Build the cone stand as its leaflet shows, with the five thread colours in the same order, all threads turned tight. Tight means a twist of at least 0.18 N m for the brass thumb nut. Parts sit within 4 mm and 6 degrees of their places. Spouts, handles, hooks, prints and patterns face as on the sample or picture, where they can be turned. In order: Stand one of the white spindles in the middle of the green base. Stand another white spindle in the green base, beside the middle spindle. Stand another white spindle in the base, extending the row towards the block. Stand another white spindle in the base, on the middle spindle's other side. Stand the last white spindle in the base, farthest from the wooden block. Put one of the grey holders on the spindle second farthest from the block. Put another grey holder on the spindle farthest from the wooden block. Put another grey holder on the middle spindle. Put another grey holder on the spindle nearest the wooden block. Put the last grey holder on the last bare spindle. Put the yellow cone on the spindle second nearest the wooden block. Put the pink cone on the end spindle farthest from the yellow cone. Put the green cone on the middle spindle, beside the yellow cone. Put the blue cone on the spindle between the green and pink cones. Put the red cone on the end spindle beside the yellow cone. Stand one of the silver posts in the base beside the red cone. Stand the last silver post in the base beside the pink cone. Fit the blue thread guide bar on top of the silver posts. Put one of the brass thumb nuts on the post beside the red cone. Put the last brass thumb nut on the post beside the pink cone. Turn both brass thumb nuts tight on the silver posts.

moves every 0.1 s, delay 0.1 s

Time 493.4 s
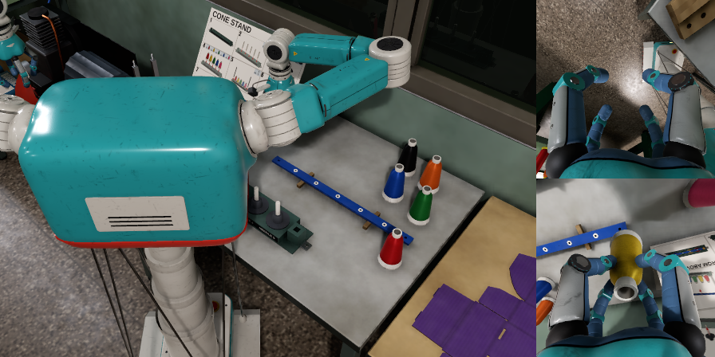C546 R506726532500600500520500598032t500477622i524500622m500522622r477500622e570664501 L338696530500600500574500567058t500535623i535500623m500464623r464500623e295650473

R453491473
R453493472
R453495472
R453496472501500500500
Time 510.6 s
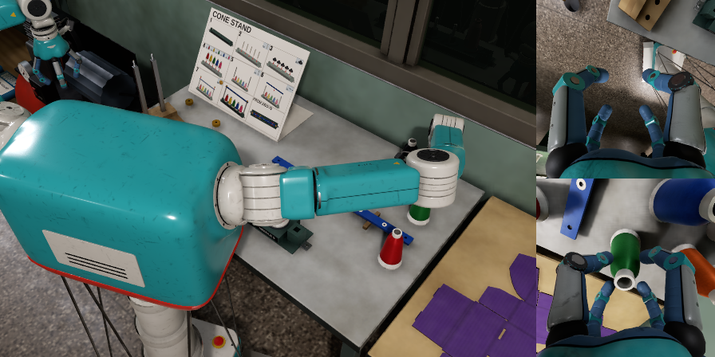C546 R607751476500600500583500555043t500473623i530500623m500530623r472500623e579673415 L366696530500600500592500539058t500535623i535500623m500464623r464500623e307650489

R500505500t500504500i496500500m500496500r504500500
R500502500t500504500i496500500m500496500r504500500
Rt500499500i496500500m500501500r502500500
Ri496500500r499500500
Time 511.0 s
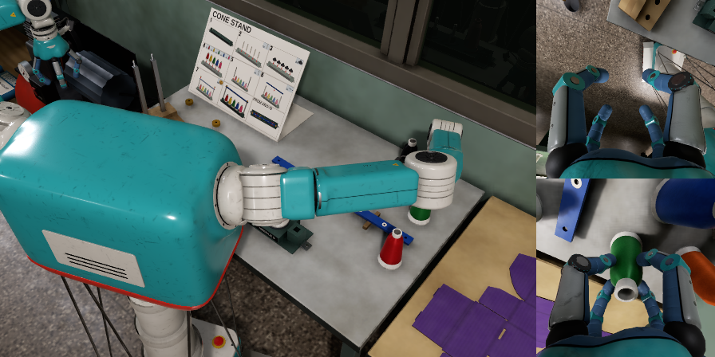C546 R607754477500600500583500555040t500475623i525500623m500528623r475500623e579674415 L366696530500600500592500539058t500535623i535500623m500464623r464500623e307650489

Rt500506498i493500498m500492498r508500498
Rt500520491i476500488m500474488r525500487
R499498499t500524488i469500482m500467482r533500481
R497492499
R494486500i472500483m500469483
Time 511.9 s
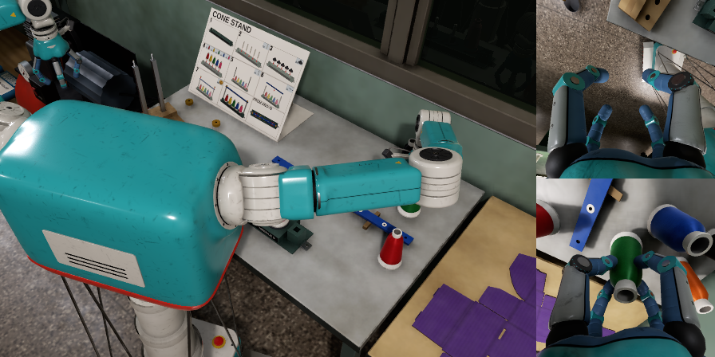C546 R594744478500600500580500560034t500478622i522500622m500525622r476500622e580667411 L366696530500600500592500539058t500535623i535500623m500464623r464500623e307650489

R450477507500487500500t500529481i463500472m500460471r541500469
R450477507500486501500e499488503
R450478507500486501500
R450479507500486500500
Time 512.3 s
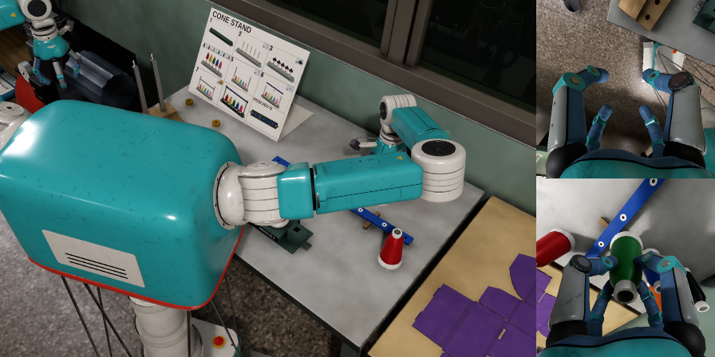C546 R572735481500600500566500575034t500478622i521500622m500525622r476500622e579662412 L366696530500600500592500539058t500535623i535500623m500464623r464500623e307650489

R450479508500486500500
R450479508500486501500
R449480509500487501500
R449483509500487500500
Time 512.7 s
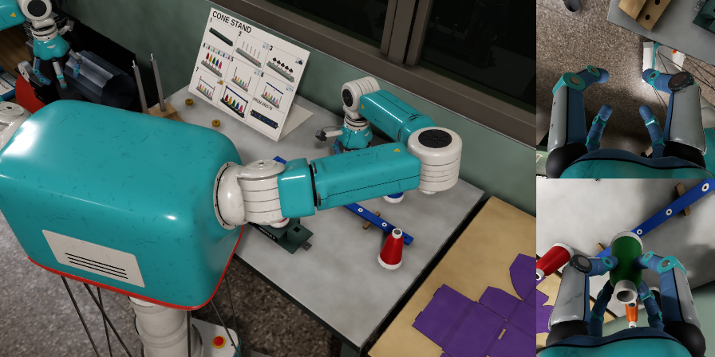C546 R550727485500600500548500587034t500478622i521500622m500525622r476500622e578662419 L366696530500600500592500539058t500535623i535500623m500464623r464500623e307650489

R449487509500486500500
R447492509500486500500e490501534
R446495508500486500500e487502537
R446497507500486500500
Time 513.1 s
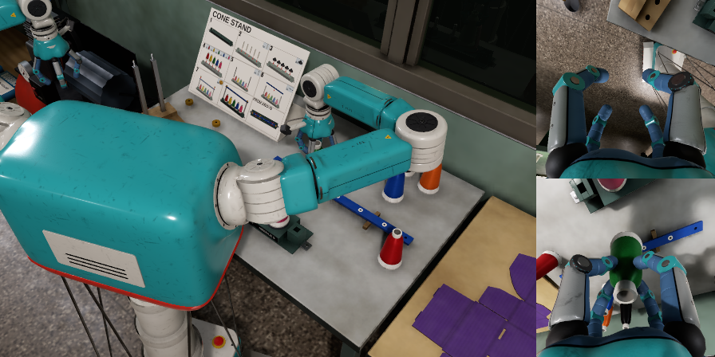C546 R527723489500600500529500596034t500478622i521500622m500525622r476500622e573663434 L366696530500600500592500539058t500535623i535500623m500464623r464500623e307651489

R447497507500486501500
R446497506500486501500i464500473m499460471
R446498506500487500500
R446498506500487500500
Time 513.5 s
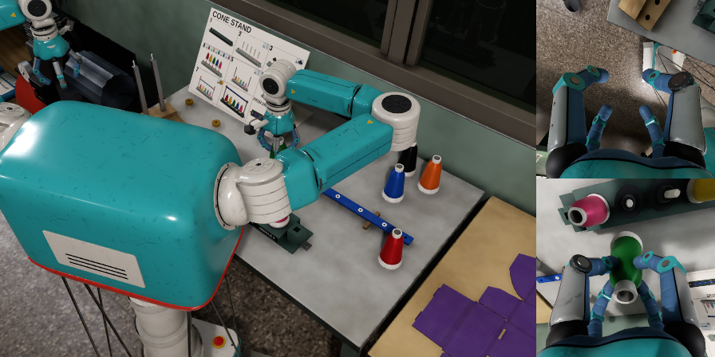C546 R503723492500600500508500600034t500478622i521500622m500525622r476500622e563666452 L366696530500600500592500539058t500535623i535500623m500464623r464500623e307651489

R448498506500489500500
R452500505500491500500
R462503503
R474505502501498501500
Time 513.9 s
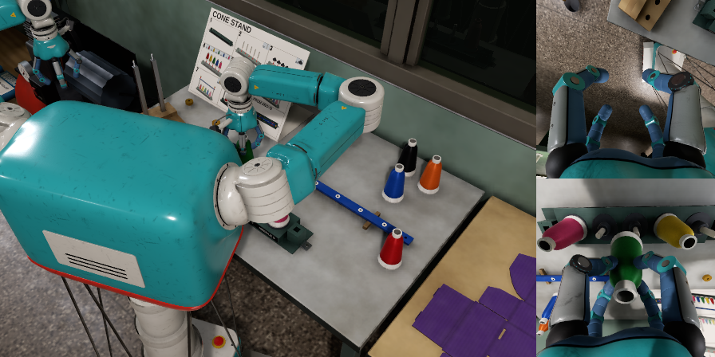C546 R482723494500600500495501600034t500478622i521500622m500525622r476500622e549668466 L366696530500600500592500539058t500535623i535500623m500464623r464500623e307651489

R488503501i464501474m499460471
R497500499m499460471
R500499499500500500500i464501474m499460471
Ri464501474m499460471
R500501499i464501474m499460471r541501469
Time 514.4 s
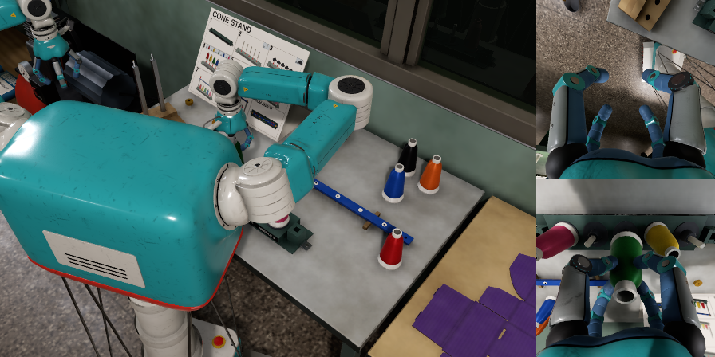C546 R479725494500600500494500600034t500478622i521500622m500525622r476500622e546669468 L366696530500600500592500539058t500535623i535500623m500464623r464500623e307651489

R500513499i464501474m498460471r541501469
R500526498i464501474m498460471r541501469
R500533498i464501474m498460471r541501469
R500534499i464501474m498460471r541501469
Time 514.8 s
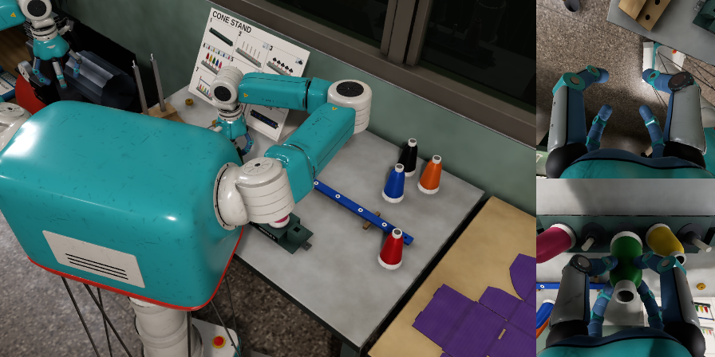C546 R479733494500600500494500600034t500478622i521500622m500525622r476500622e546675467 L366696530500600500592500539058t500535623i535500623m500464623r464500623e307651489

R500527499i464501474m498460471r541501469
R500518499i464501474m498460471r541501469
R500512500i464501474m498460471r541501469
R500509499i464501474m498460471r541501469
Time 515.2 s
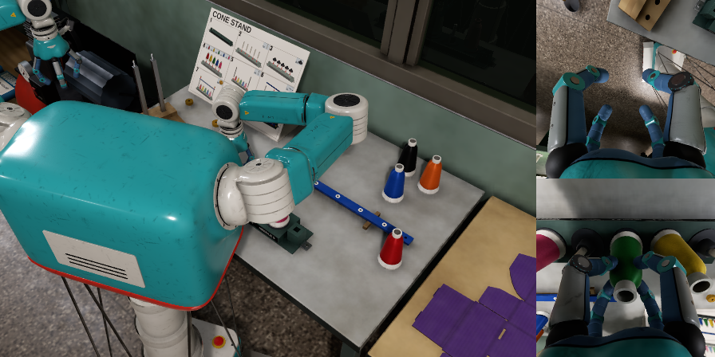C546 R479744494500600500494500600034t500478622i521500622m500525622r476500622e546681467 L366696530500600500592500539058t500535623i535500623m500464623r464500623e307651489

R500504499i464501475m498460471r541501469
R500501499i464501474m498460471r541501469
Ri464501474m498460471r541501469
Ri464501474m498460471r541501469
Rt500523488i471501483m498467481r534501480
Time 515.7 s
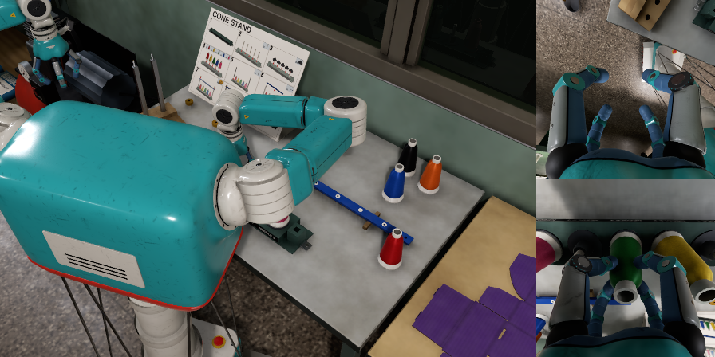C546 R479746494500600500494500600035t500477623i522500622m500526623r475500623e545681467 L366696530500600500592500539058t500535623i535500623m500464623r464500623e307651489

R500502499t500508497i489500496m499487496r513500496
Rt500499500i501500500m500501500r499500500
Rt500498500i502500500m500502500r498500500
Rt500497500i503500500m500503500r498500500
R500500499t500497500i503500500m500503500r497500500
R500495499t500488500i512500500m500511500r490500500
R500482499i511500501
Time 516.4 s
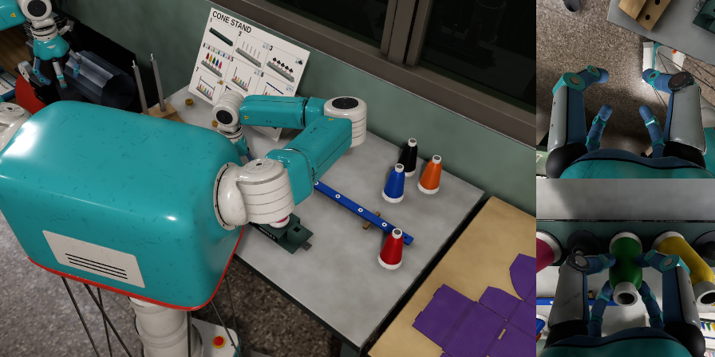C546 R479746494500600500494500600043t500473623i526500622m500530623r471500623e545681467 L366696530500600500592500539058t500535623i535500623m500464623r464500623e307651489

R501469499t500492500m500505500r493500500
R504465499
R510467499500501500500i502500500
R525474499500503500500
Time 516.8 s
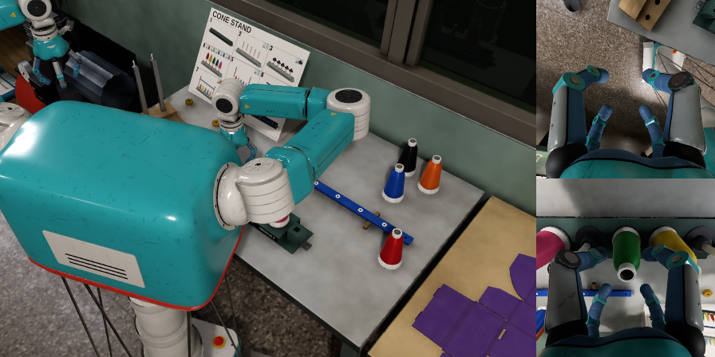C546 R481734494500600500494500600060t500463623i536500623m500537623r463500623e548673466 L366696530500600500592500539058t500535623i535500623m500464623r464500623e307651489

R539481499499506500500
R548487499499509500500
R552491498500511500500
R553493498500512500500
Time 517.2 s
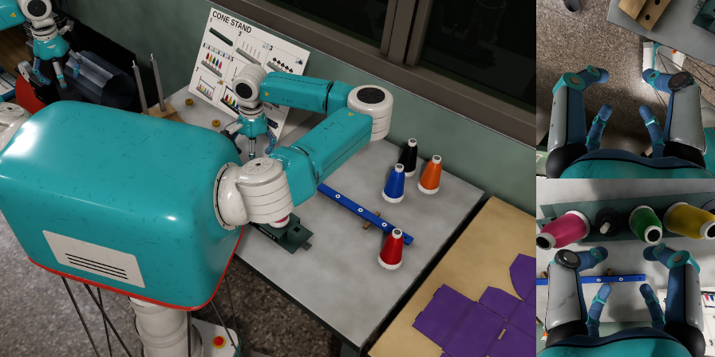C546 R498727494500600500505500600060t500463623i536500623m500537623r463500623e561668454 L366696530500600500592500539058t500535623i535500623m500464623r464500623e307651489

R553495499500512499500e525489466
R553497499500512499500
R553497499500512500500
R553499500500512500500
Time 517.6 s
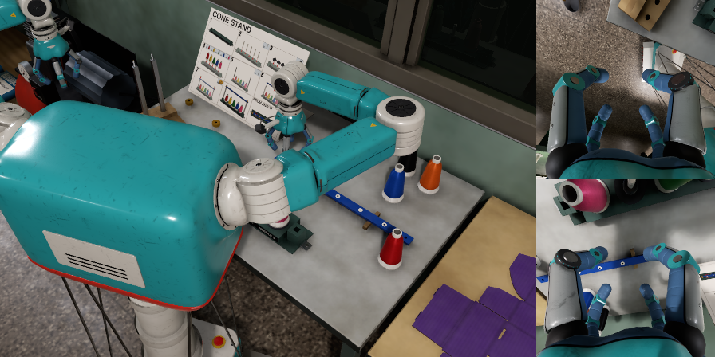C546 R522725494500600500523500597060t500463623i536500623m500537623r463500623e571665439 L366696530500600500592500539058t500535623i535500623m500464623r464500623e307651489

R553501501500512500500
R553503501500512500500
R553504502500512500500
R552507503500512499500
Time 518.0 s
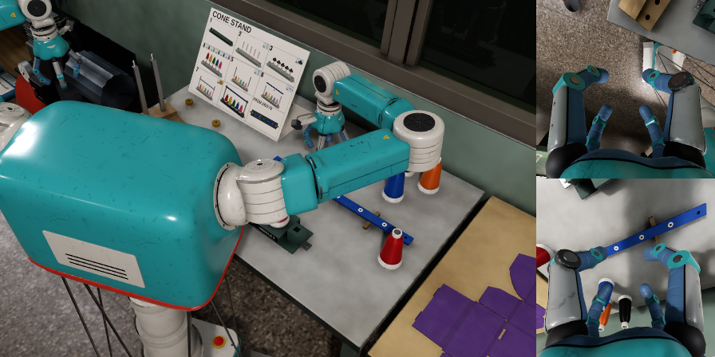C546 R546726495499600500541501591060t500463623i536500623m500537623r463500623e576664428 L366696530500600500592500539058t500535623i535500623m500464623r464500623e307651489

R552509504500512499500
R552510503500512499500
R552509502500511500500
R552508501501511500500e500502500
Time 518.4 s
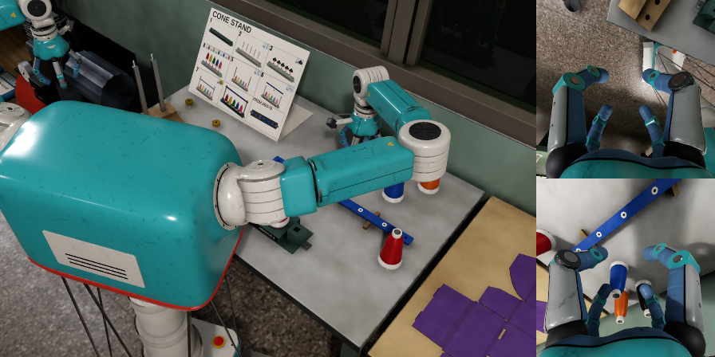C546 R569731496500600499557501582060t500463623i536500623m500537623r463500623e577666426 L366696530500600500592500539058t500535623i535500623m500464623r464500623e307651489

R550506501501510499500
R543504501500507499500
R534504500
R519501500
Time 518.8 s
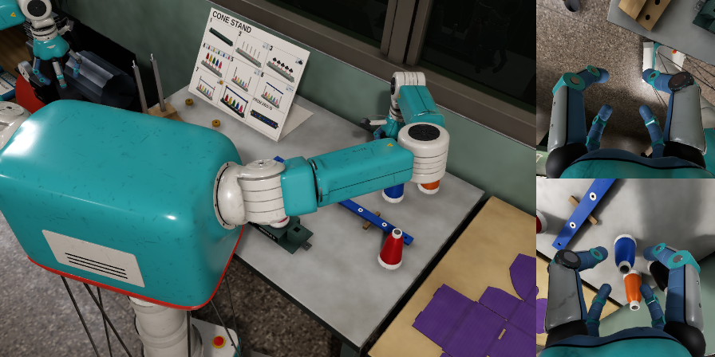C546 R589734497500600500566501575060t500463623i536500623m500537623r463500623e576668428 L366696530500600500592500539058t500535623i535500623m500464623r464500623e307650489

hold
R500498499
hold
R500500499t500503500i496500500m500496500r504500500
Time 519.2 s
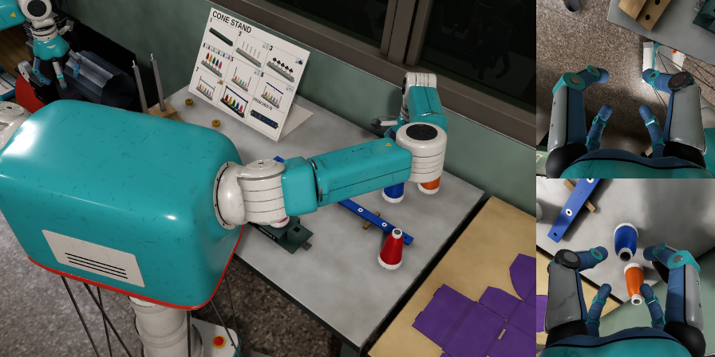C546 R593734497500600500566500575060t500463623i536500623m500537623r463500623e576668428 L366696530500600500592500539058t500535623i535500623m500464623r464500623e307650489

R499510499t500504500i495500500r505500500
R499521499t500504500m500496500
R500529499t500504500i495500500m500496500r505500500
R500530499t500504500i495500500m500496500r505500500
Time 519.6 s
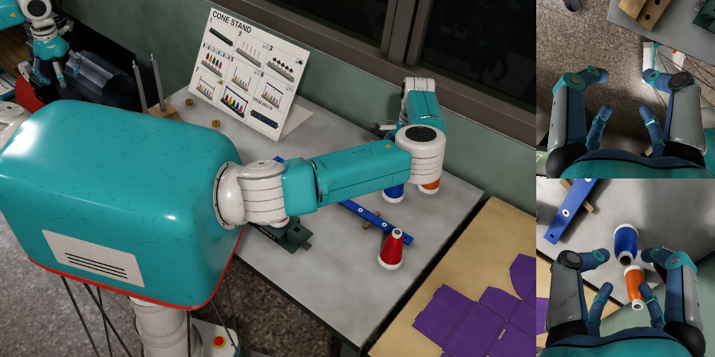C546 R593741497500600500566500575052t500467623i532500623m500533623r467500623e576672429 L366696530500600500592500539058t500535623i535500623m500464623r464500623e307650489

R500524499t500504500i495500500m500496500r505500500
R499517500t500504500i495500500m500496500r505500500
R499513500t500504500i495500500m500496500r505500500
R500510499t500504500i495500500m500496500r505500500
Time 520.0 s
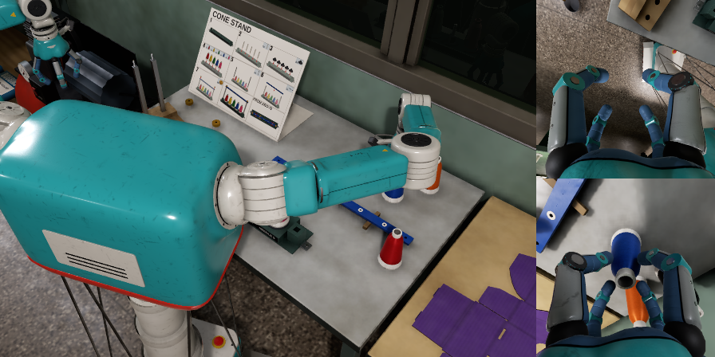C546 R593751497500600500566500575043t500472623i526500623m500528623r473500623e575677431 L366696530500600500592500539058t500535623i535500623m500464623r464500623e307650489

R500505499t500504500i495500500m500496500r505500500
Rt500502500i501500500m500496500r500500501
Rt500505499i491500497m500492498r509500497
Rt500517492i474500486m500475488r526500486
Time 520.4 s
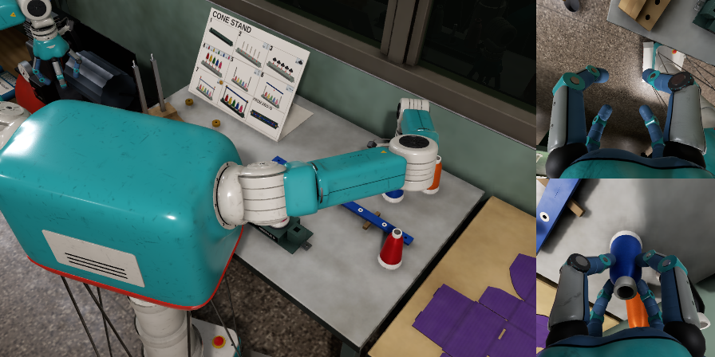C546 R593753497500600500566500575037t500475623i525500623m500526623r475500624e574678431 L366696530500600500592500539058t500535623i535500623m500464623r464500623e307650489

Rt500527484i462500473m500463475r539500473
R500500499t500529481i460500469m500461470r541500468
R500498499t500528482i460500470m500461471r540500469
R499492499m500462472r540500470
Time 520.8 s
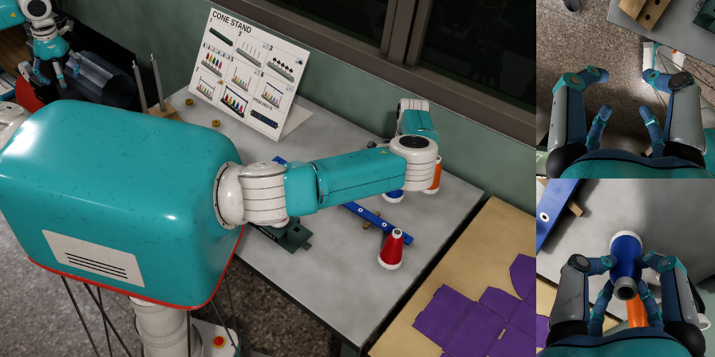C546 R593753497500600500566500575033t500477622i522500622m500523622r477500622e574678431 L366696530500600500592500539058t500535623i535500623m500464623r464500623e307650489

R496485500
R487476501501499500500t500527483i461500471
R476469502500496500500
R467465503500492500500
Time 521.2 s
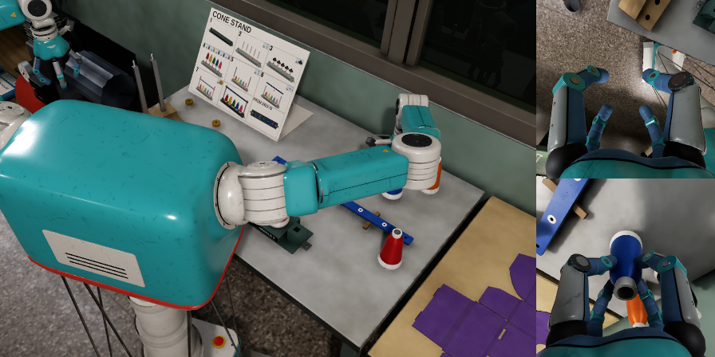C546 R589746497500600500565500576033t500477622i522500622m500523622r477500622e576673428 L366696530500600500592500539058t500535623i535500623m500464623r464500623e307650489

R461464505500489500500
R457467507500488500500
R454470508500488500500
R451476505500487501500
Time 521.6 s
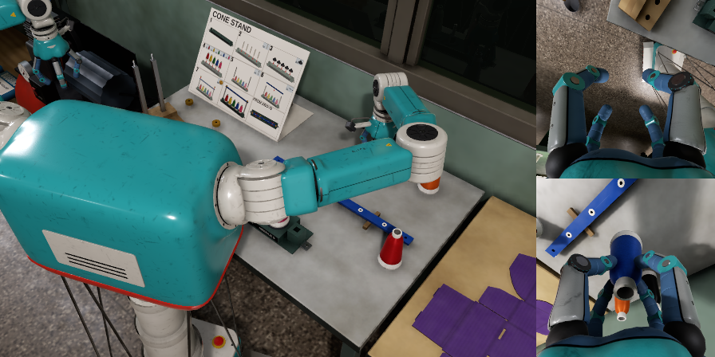C546 R571732500500600500552500585033t500477622i522500622m500523622r477500622e576666429 L366696530500600500592500539058t500535623i535500623m500464623r464500623e307650489

R448483500500487501500
R447488493500488500500
R447491489500488500500e496493509
R447493487499487501500
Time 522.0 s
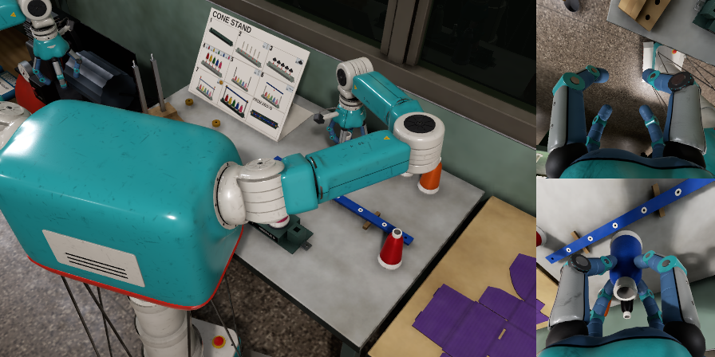C546 R548725499500600500535499594033t500477622i522500622m500523622r477500622e574664432 L366696530500600500592500539058t500535623i535500623m500464623r464500623e307650489

R448494486500487501500
R448495484500488500500
R448495483500488500500
R447495483500487500500
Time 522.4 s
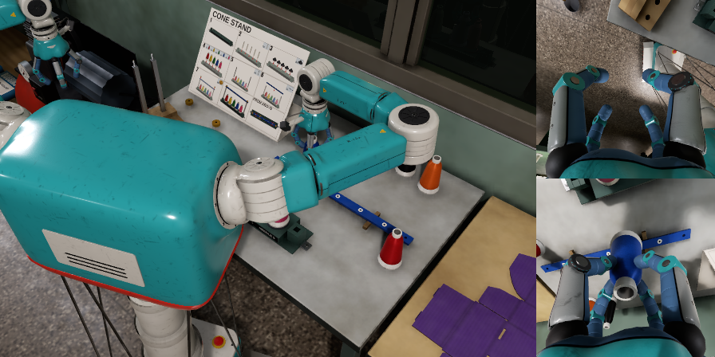C546 R525724492500600500516500599033t500477622i522500622m500523622r477500622e571664439 L366696530500600500592500539058t500535623i535500623m500464623r464500623e307650489

R448496483500487500500
R450498482500489501500
R454499483500491501500
R464502487500494500500
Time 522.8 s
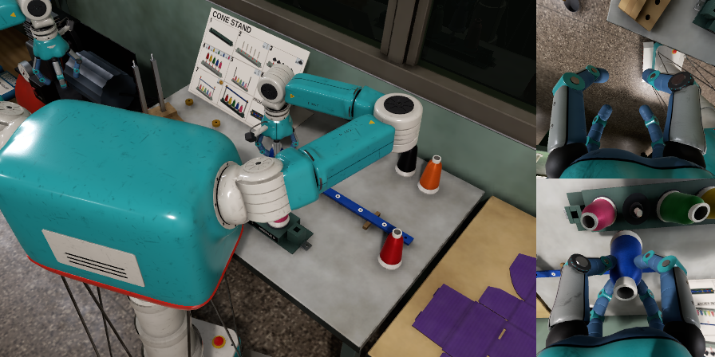C546 R503723485500600500498500600033t500477622i522500622m500523622r477500622e564666450 L366696530500600500592500539058t500535623i535500623m500464623r464500623e307650489

R475504491
R487503495
hold
hold
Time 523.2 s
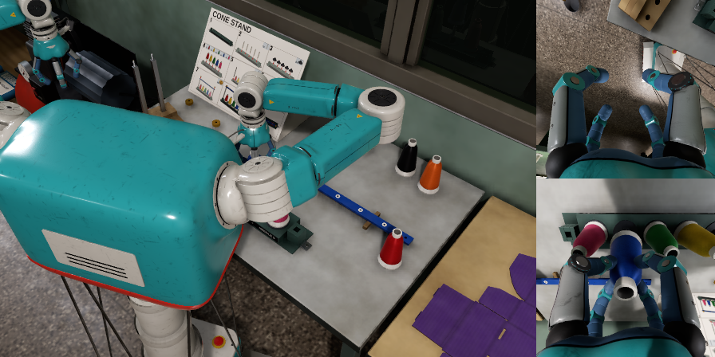C546 R494725482500600500495500600033t500477622i522500622m500523622r477500622e560667455 L366696530500600500592500539058t500535623i535500623m500464623r464500623e307650489

hold
R500513499
R500527499
R500533499
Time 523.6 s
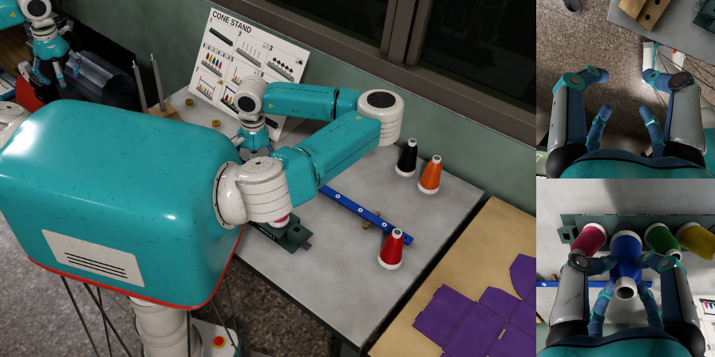C546 R494731482500600500495500600033t500477622i522500622m500523622r477500622e560671455 L366696530500600500592500539058t500535623i535500623m500464623r464500623e307650489

R500533499e498518500
R500526499
R500517499
R500511499
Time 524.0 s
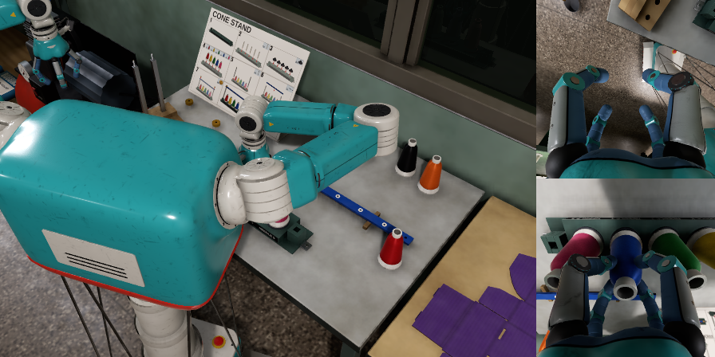C546 R494743481500600500495500600033t500477622i522500622m500523622r477500622e560678455 L366696530500600500592500539058t500535623i535500623m500464623r464500623e307650489

R500508499
R499504500
hold
R500500499
hold
